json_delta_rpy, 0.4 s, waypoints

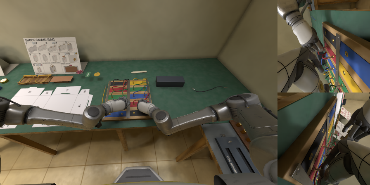R 556 -64 46, 85 -21 -48, 24 97 0, 0, tips 18 42 122, 19 58 125, 7 48 68, -11 47 60. L 551 91 81, 88 -1 -48, 1 100 0, 20, tips 16 -26 122, 17 -76 124, 7 -48 80, -11 -44 71. Base. Head -2 49. Camera 133 -2 629, 66 -3 -75, -4 -100 0

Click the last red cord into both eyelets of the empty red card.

{"right": {"position": {"x": 0.9, "y": -0.8, "z": -2.2}, "rotation": {"roll": 0.3, "pitch": 0.6, "yaw": -0.6}, "thumb": {"thumb_x": 4.0, "thumb_y": 18.0, "thumb_z": -9.0}, "index": {"index_x": 4.0, "index_y": -17.0, "index_z": -11.0}, "middle": {"middle_x": 0.0, "middle_y": 0.0, "middle_z": 0.6}, "ring": {"ring_x": 0.0, "ring_y": 0.2, "ring_z": 0.7}}, "left": {"position": {"x": 0.0, "y": -0.1, "z": 0.0}, "rotation": {"roll": 0.1, "pitch": 0.1, "yaw": 0.1}, "grip": 0.20, "thumb": {"thumb_x": 0.3, "thumb_y": -0.7, "thumb_z": 0.3}, "index": {"index_x": -0.2, "index_y": -0.5, "index_z": -0.3}, "middle": {"middle_x": 0.0, "middle_y": 0.0, "middle_z": -0.7}, "ring": {"ring_x": 0.0, "ring_y": 0.0, "ring_z": -0.2}}, "base": {"forward": 0.3, "left": -0.2, "turn_left": 0.0}}
